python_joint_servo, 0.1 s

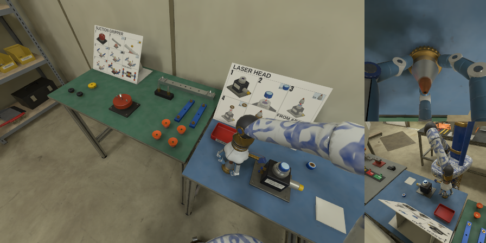R joints -5 38 54 110 -38 52 -93, 353 313 33, -1 0 -100, -99 15 1, 40, tips 0 -28 146, 25 14 146, -24 14 146. Torso joints 496. Base. Camera -8 210 668, 44 50 -75, 75 -66 0
arm.servo_j([-0.090, 0.655, 0.940, 1.928, -0.664, 0.910, -1.626])
arm.gripper.move(0.040)
arm.move_thumb(0.000, -0.028, 0.146)
arm.move_index(0.025, 0.014, 0.146)
arm.move_middle(-0.024, 0.014, 0.146)
torso.move(0.496)
base.move(0.000, 0.000, 0.000)

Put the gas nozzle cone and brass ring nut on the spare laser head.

arm.servo_j([-0.091, 0.655, 0.939, 1.927, -0.663, 0.909, -1.623])
arm.gripper.move(0.035)
arm.move_thumb(0.000, -0.027, 0.146)
arm.move_index(0.024, 0.014, 0.146)
arm.move_middle(-0.023, 0.014, 0.146)
